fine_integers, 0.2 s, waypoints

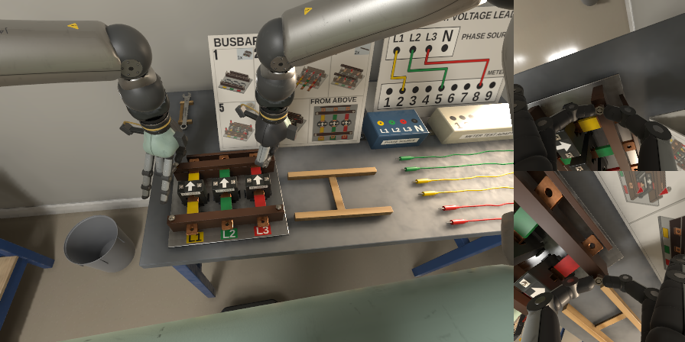R 513 -106 67, 0 0 -100, 80 -60 0, 9, tips 0 -15 130, 23 100 132, 0 12 131, -23 102 129. L 522 133 66, -1 0 -100, 90 -44 -1, 10, tips 0 15 130, 23 -102 129, 0 -13 131, -23 -101 131. Base. Head -9 56. Camera 126 -11 592, 55 -9 -83, -16 -99 0
51285,-10646,6736,-28095,-13953,6,911,0,-1511,12965,2303,9990,13163,0,1171,13147,-2303,10244,12897,52222,13346,6592,-26612,-16574,36,1018,0,1475,12985,2303,-10229,12941,0,-1313,13117,-2303,-10097,13072,0,0,0,-1559,9759

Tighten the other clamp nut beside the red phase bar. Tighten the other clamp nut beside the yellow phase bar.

51291,-10706,6651,-28619,-12839,21,0,0,-1011,12565,2303,9890,13263,0,271,12547,-2303,9844,13297,52246,13381,6500,-27238,-15514,50,0,0,975,12585,2303,-9729,13341,0,-313,12517,-2303,-9897,13272,-1,2,-1,-1540,9757
